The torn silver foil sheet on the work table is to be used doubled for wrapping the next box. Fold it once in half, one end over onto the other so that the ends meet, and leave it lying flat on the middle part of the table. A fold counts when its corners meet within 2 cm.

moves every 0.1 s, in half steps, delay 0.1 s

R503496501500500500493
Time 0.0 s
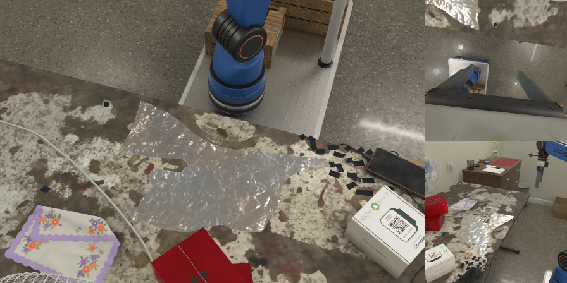C556 R433733520501600500405501530128

R515496494
R531498482500498500479
R554500466500494500500
R574502452498492501468
R585506444498492501500
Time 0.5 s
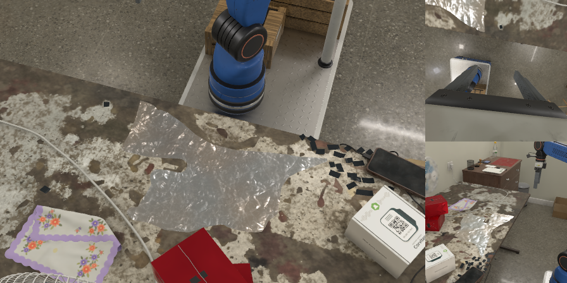C556 R441734514500600501404500527094

R589510442499492498487
R589510442499492498500
R587512443497494499489
R587516443497494499500
R587518443498492497490
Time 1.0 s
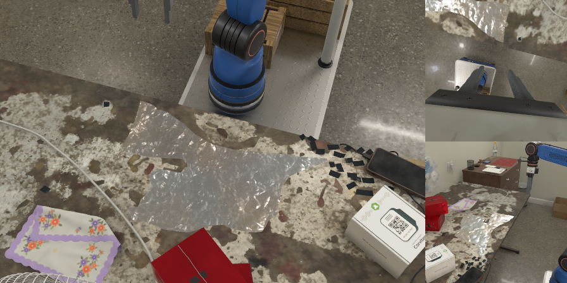C556 R464737498499600501402499521070

R587520443498492497500
R587522443498492497492
R587522443499492498500
R585526444499492498492
R585528444498492497500
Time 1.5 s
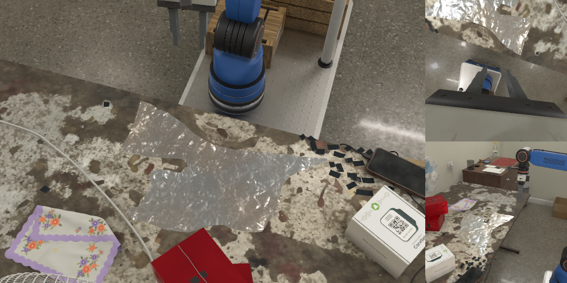C556 R487744482499600501401499514044

R585528444496494498495
R585528444496494498500
R585530444499492498496
R584532445499492498500
R584532445499492498500
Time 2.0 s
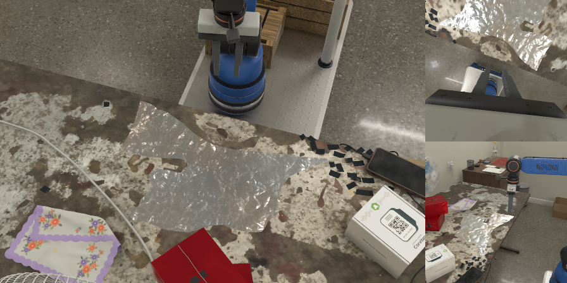C556 R509753467499600501400499507035

R584532445498492497500
R583534443498494497500
R583536443499494498500
R582538446499492498500
R580542447499492498500
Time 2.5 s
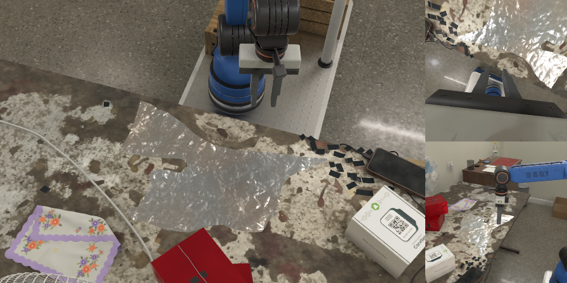C556 R531763452499600501400499500035

R578544448499494498500
R577550449499494498500
R574552448499494498500
R570554450499494498500
R568554454499494498500
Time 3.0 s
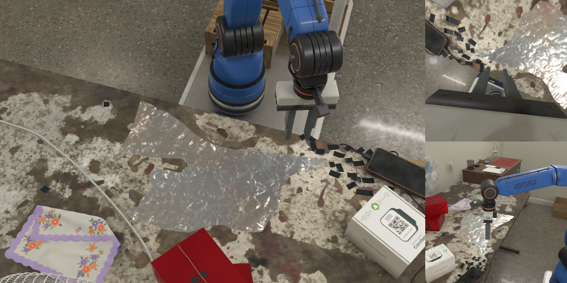C556 R551776438499600501400499494035

R557544462496494498500
R539530475
R521512488499498498500
hold
hold
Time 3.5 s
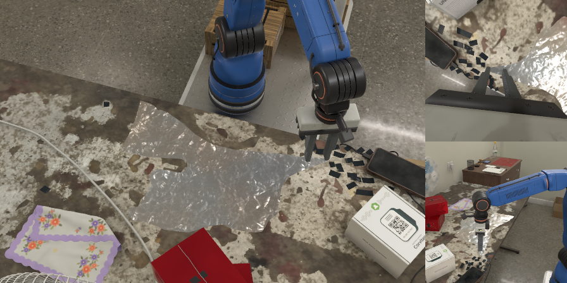C556 R562786430500600500400500490035

hold
hold
hold
R499494503
hold
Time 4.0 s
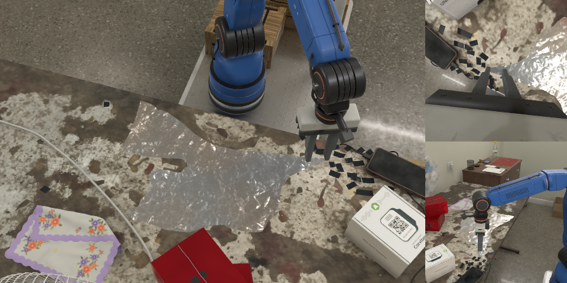C556 R562785430500600500400500490035

hold
hold
R503502510
R507510517
R508522514
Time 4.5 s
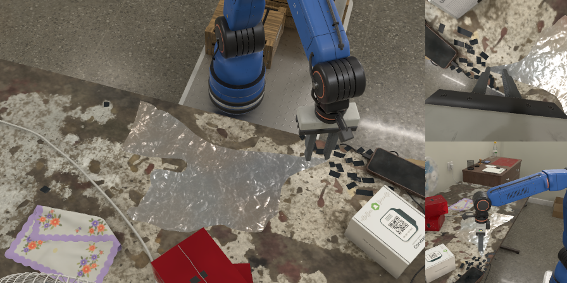C556 R563786432500600500400500491035

R505530509
R502528503
R501520502
R499514503
R501506502
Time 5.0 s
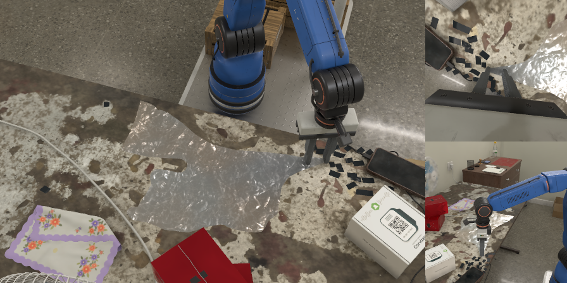C556 R563793433500600500400500491035

R501502502
R501502502500500500497
R501502502500500500496
R501502502500500500509
hold
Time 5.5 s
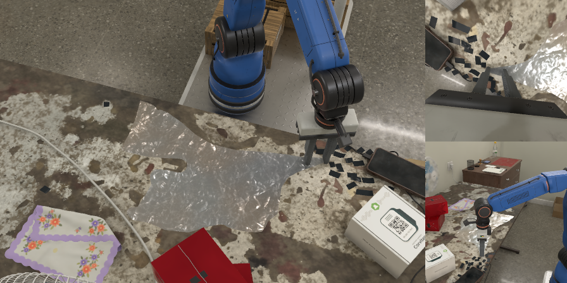C556 R563794433500600500400500490031

hold
hold
hold
hold
R496502500500500500493
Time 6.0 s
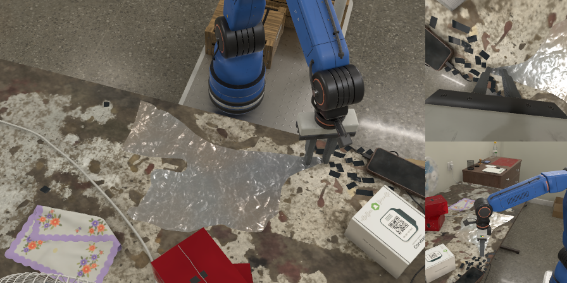C556 R563794433500600500400500491034

R494502501500500500490
R491502501500500500490
R491502501500500500490
R493502500500500500490
R493502500500500500490
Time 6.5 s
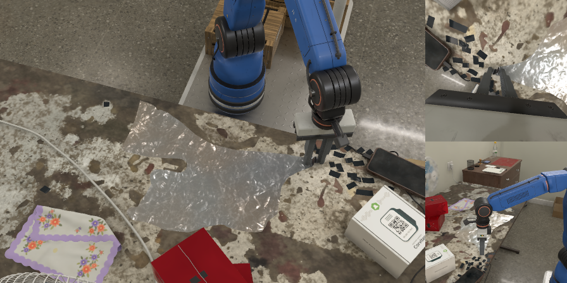C556 R562794433500600500400500490024

R491502501498500501490
R491502501
R491502501499500498493
R491502501500500500493
R494500501500500500493
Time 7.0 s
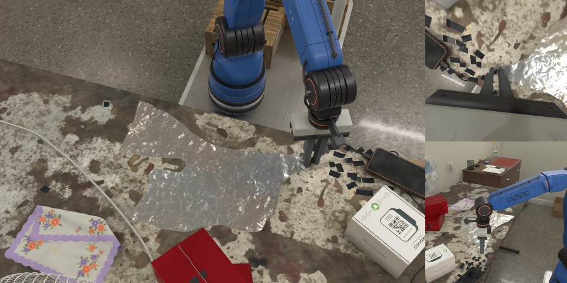C556 R560794433500600500400500490014

hold
R498498501
hold
R501498502500500500495
hold
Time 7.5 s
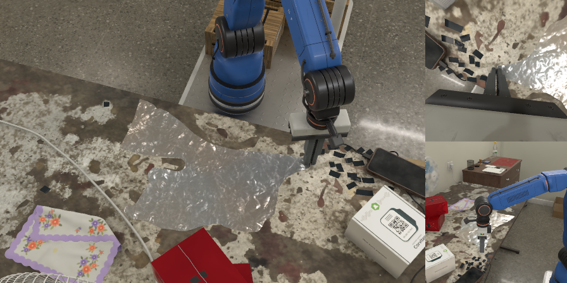C556 R559794433500600500400500490001

hold
hold
R498488501501500497500
R496474500500500493500
R490450499502502483500
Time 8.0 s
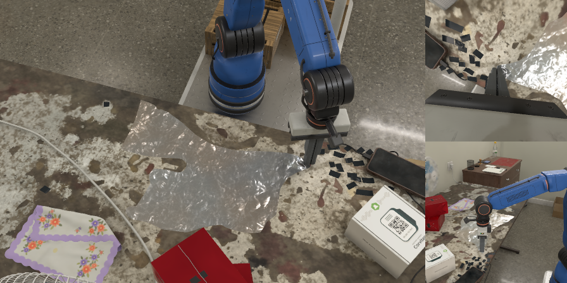C556 R559792433501600500400501490001

R485428497502504476500
R478412494502504471500
R473404493502504467500
R466402490503506466500
R462402487503506466500
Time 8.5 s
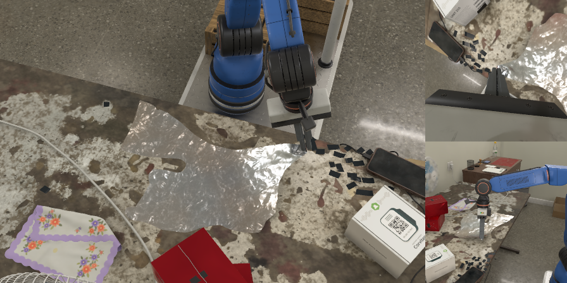C556 R553772431527596501404527494001

R459406485502508464500
R453408486502508464500
R446414487501510465500
R442418487498512464500
R436422489496512465500
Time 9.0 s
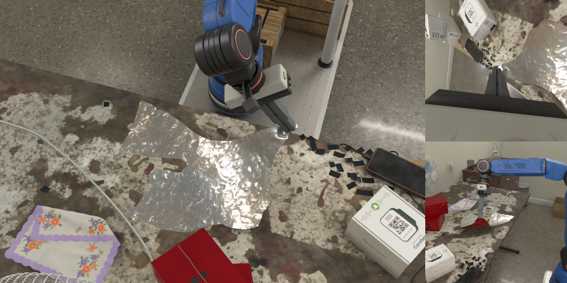C556 R540747426556583498417556502001

R432428491496514465500
R429432493496516465500
R422436497496516465500
R414448503498516469500
R408462509498518473500
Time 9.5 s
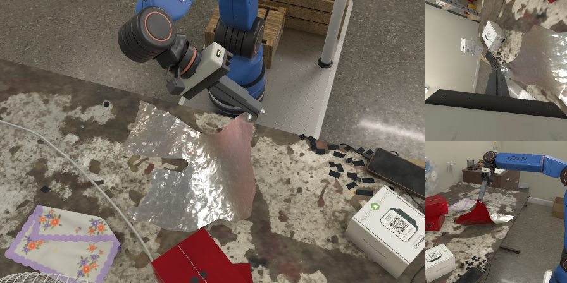C556 R520729424578561485440579509001

R404480514499520478500
R403492519499520482500
R404498521499520487500
R404502521498522489500
R402508522498522492500
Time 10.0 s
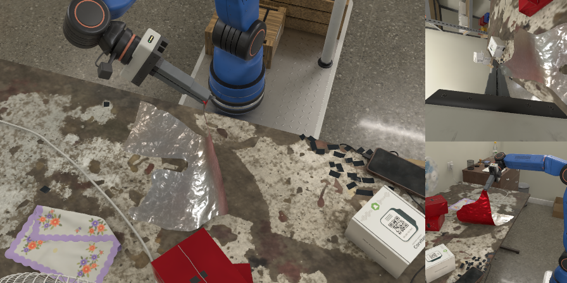C556 R494726429583546469458589517001

R402514522499522494500
R405522523498522497500
R408526521496522498500
R417528520497522499500
R429530518499518503500
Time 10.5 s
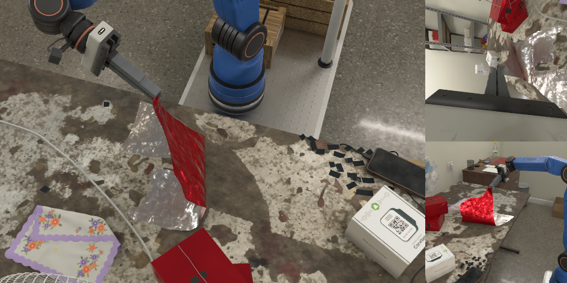C556 R467732435577540451467592522001

R452522514499512503500
R472514507501508502500
hold
hold
R503496501
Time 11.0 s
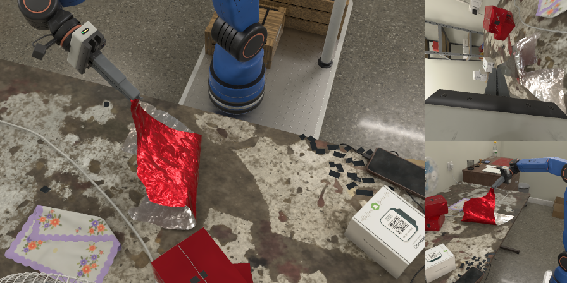C556 R457737437573541444468591525001

hold
hold
hold
hold
R505496501
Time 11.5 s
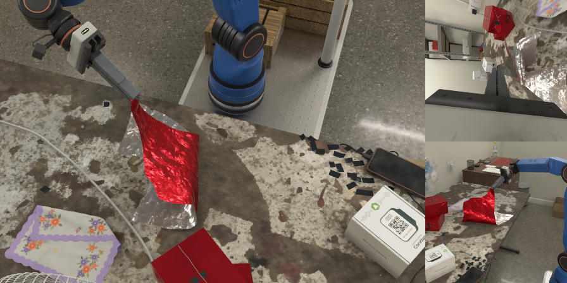C556 R457737437572541445468591525001

R507496500
hold
hold
hold
hold
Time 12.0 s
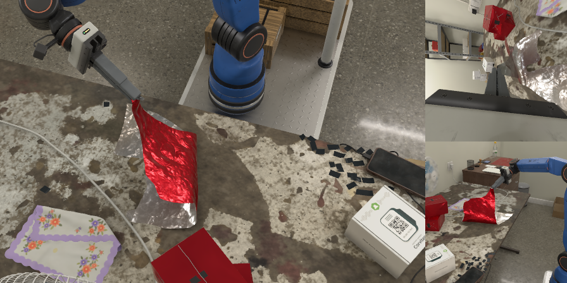C556 R458737437572541445468591525001

hold
hold
hold
R484500505
R465506507500498500500
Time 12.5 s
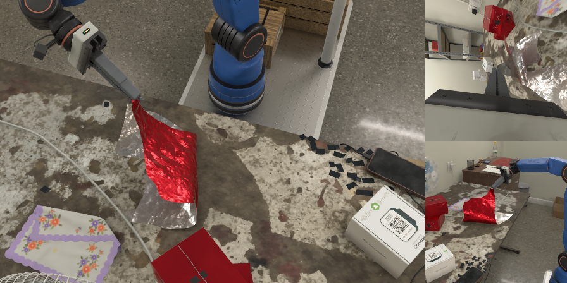C556 R458737437573541445468591525001

R443514510499494498500
R435520515499492498500
R452538525498492497500
R484548537496494498500
R514546552497494499500
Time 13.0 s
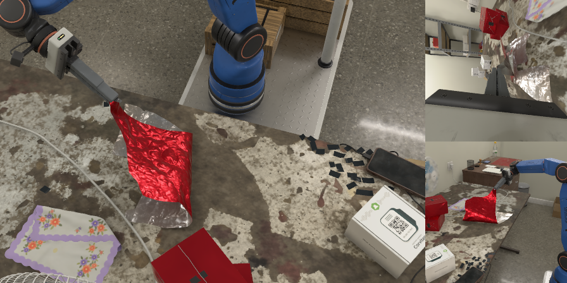C556 R444744442576539448468592522001

R532538563500496500500
R543532565
R544528560502498499500
R535518544
R525510527
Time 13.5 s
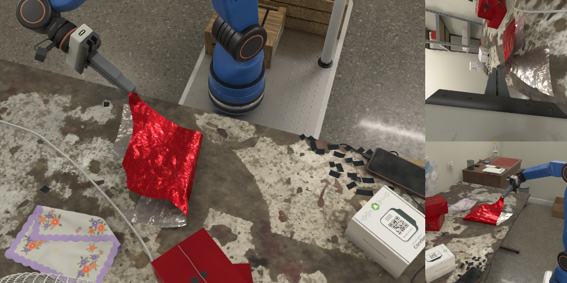C556 R453755457578537449469593520001

R514502513
hold
hold
hold
hold
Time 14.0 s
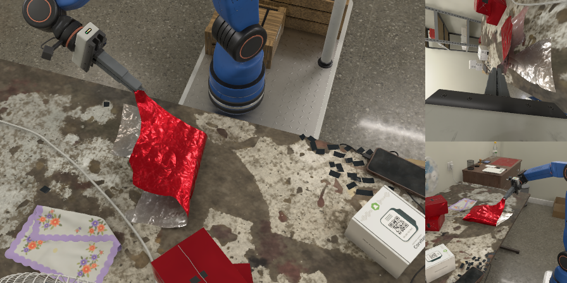C556 R455756459578538450469593520001

hold
hold
hold
hold
hold
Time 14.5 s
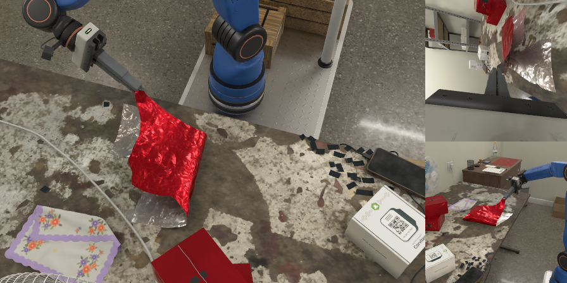C556 R455756459578538450468593521001

R493510504
R481526507
R467544507501502502500
R459558510502504503500
R458566511503504505500
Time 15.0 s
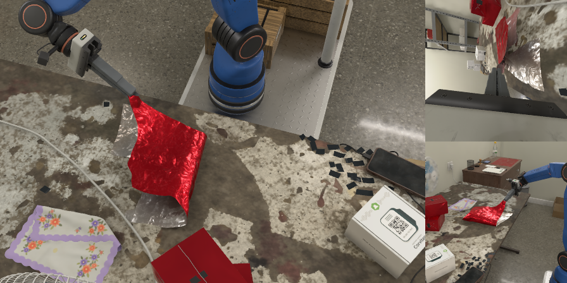C556 R449764461577538449468592521001

R462570510504504507500
R474572511506502510500
R486572515507502512500
R501556530508502514500
R512536541510500513500
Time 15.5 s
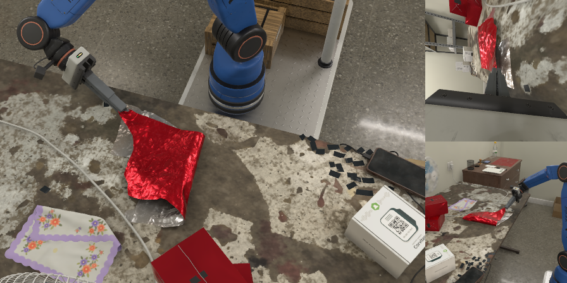C556 R442784464573546450462589526001

R517518537508500509500
R511508523504500507500
R504502511
R503498505
hold
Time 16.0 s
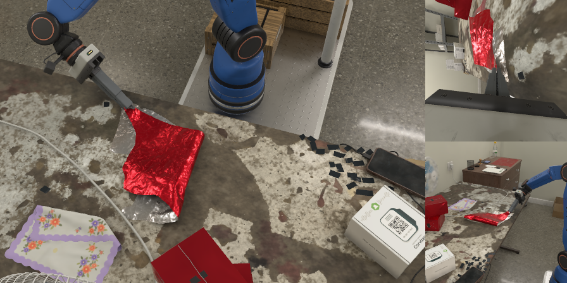C556 R444788471570553452457585530001

hold
hold
hold
hold
hold
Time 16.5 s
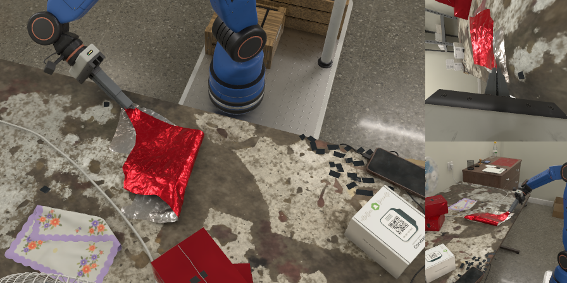C556 R444788471570553452456585530001

R495496496501502502500
R488494491
R485494490500504500500
R488496491
R493496495
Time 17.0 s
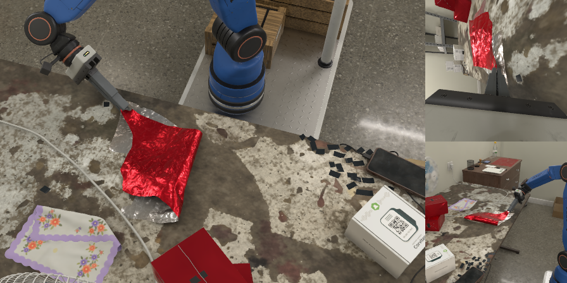C556 R442788469569553450457585531001

R499496498500502500500
hold
hold
hold
hold
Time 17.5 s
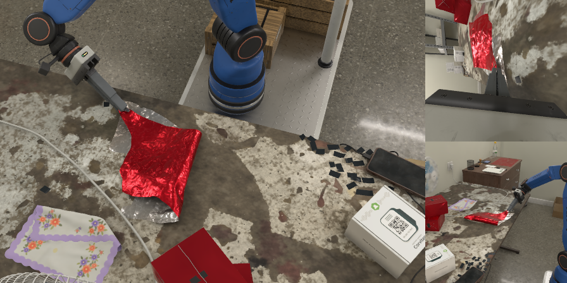C556 R441788469568553450457585531001

R501496502
hold
R501496502
hold
hold
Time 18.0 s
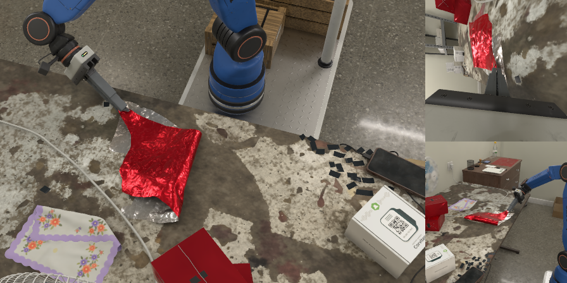C556 R441788469568553450457585531001

R501496502500500500512
hold
hold
hold
hold
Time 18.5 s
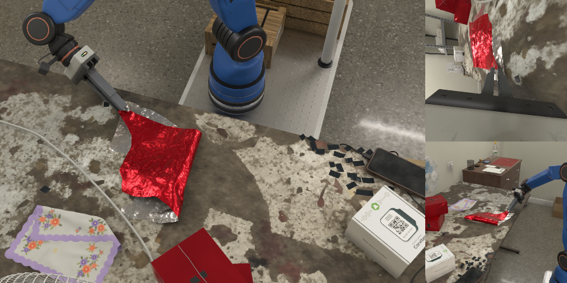C556 R441788469568553450457585531013

hold
R496490505
R483480514
R480470516504500507500
R489462509513500518500
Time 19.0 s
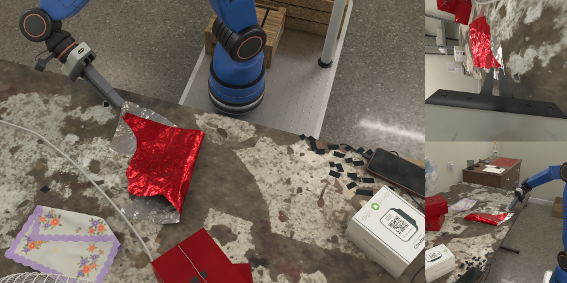C556 R438786471568553450457585532013

R500462504520500526500
R504472502522500529500
R501484502520500530497
R500490500521500532500
R503494501521500532496
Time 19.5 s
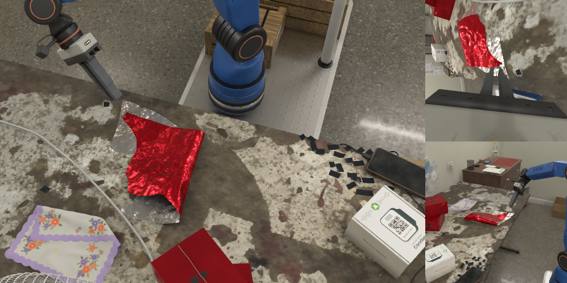C556 R437780471552576462438565545013

R504496500523500531500
R507498496523500531500
R514500492521500532500
R523500489521500532500
R532500484521500532500
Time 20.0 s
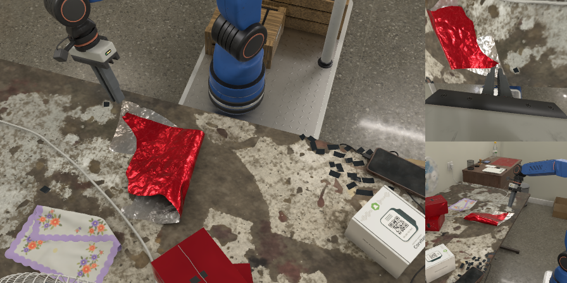C556 R439780470527594480424534555009

R536502479522500529491
R538502478521502527500
R534502478516502523500
R526500485510500517500
R515498494506500510500
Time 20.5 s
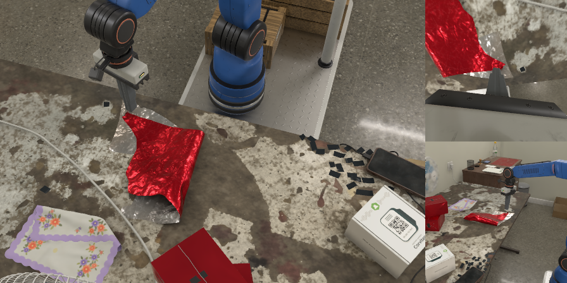C556 R448782464503600498419503559000

R506498499
hold
hold
R503496501
R503504498
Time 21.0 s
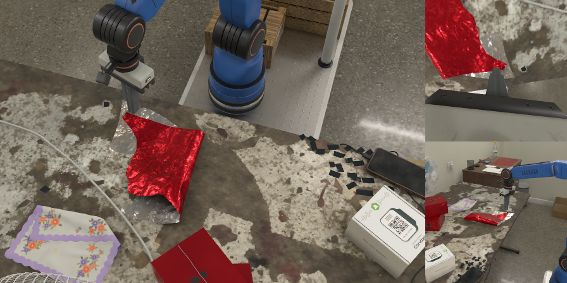C556 R449782464500600500419500559000

R506522494501498502500
R505534493
R505536493501500502500
R503532494501500502500
R503524498
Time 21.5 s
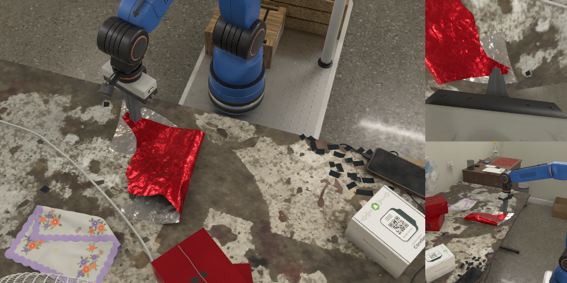C556 R449790462499600501419498558000

R503516501
R503510501
hold
R501500502
hold
